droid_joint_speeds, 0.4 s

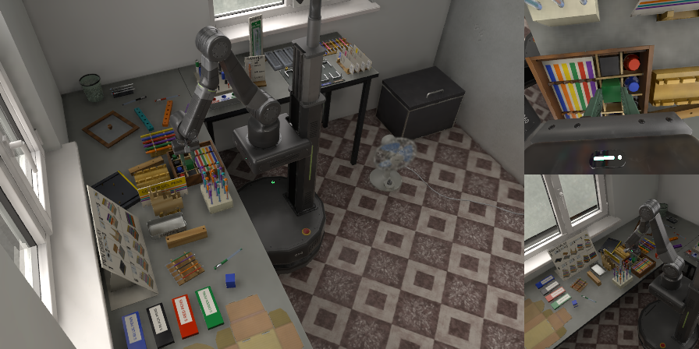R joints -9 36 112 0 32 -77, 424 -6 79, 0 0 -100, 100 -7 0, 33. Torso joints 415. Base. Camera 735 1463 1514, -28 -63 -72, -90 43 -2

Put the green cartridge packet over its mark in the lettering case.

[0.00, 0.13, 0.02, 0.00, -0.14, 0.00, 0.57, 0.000, 0.000, 0.000, 0.000]
